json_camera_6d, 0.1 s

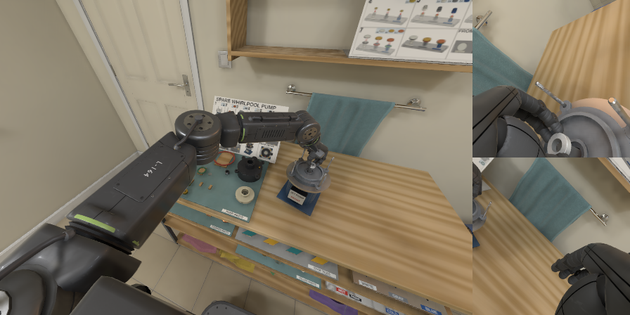R 477 70 259, 0 74 67, 31 -64 71, 81, tips 13 -10 103, 18 89 104, 3 90 105, -11 90 102, -24 88 86. L 284 24 584, 0 74 67, -92 27 -30, 19, tips 12 -24 105, 21 -55 106, 5 -56 105, -8 -35 48, -18 -35 44. Base. Head 18 42. Camera 609, 0 -74 -67
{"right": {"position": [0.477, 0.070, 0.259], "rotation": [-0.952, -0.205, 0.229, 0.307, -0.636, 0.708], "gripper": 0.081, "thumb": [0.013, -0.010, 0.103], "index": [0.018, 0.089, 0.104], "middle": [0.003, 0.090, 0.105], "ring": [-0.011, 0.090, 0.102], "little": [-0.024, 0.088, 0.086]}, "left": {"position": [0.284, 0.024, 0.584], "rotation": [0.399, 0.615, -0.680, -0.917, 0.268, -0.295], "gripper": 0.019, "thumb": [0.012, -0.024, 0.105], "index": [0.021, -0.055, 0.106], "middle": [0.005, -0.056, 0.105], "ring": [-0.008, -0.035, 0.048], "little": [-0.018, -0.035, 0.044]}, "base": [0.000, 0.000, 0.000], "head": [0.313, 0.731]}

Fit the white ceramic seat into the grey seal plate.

{"right": {"position": [0.477, 0.070, 0.259], "rotation": [-0.952, -0.204, 0.229, 0.307, -0.637, 0.707], "gripper": 0.081, "thumb": [0.013, -0.010, 0.103], "index": [0.018, 0.089, 0.104], "middle": [0.003, 0.090, 0.105], "ring": [-0.011, 0.090, 0.102], "little": [-0.024, 0.088, 0.086]}, "left": {"position": [0.284, 0.026, 0.586], "rotation": [0.398, 0.616, -0.680, -0.917, 0.267, -0.295], "gripper": 0.004, "thumb": [0.013, -0.033, 0.103], "index": [0.019, -0.050, 0.104], "middle": [0.005, -0.053, 0.104], "ring": [-0.008, -0.035, 0.048], "little": [-0.018, -0.035, 0.044]}, "base": [0.000, 0.000, 0.000], "head": [0.313, 0.731]}
